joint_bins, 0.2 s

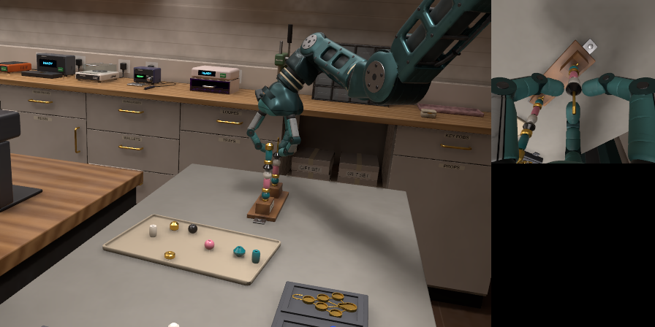R joints 63 37 66 37 -86 115, 375 -437 987, 0 0 -100, -100 -9 0, 26, tips 0 -21 137, 18 11 137, -18 10 137. Torso joints 811. Camera 377 664 1265, 6 -96 -27, -99 -8 6

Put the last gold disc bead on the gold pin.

128 132 148 128 109 143 45 128 128 128 128 128 128 128 128 128 128
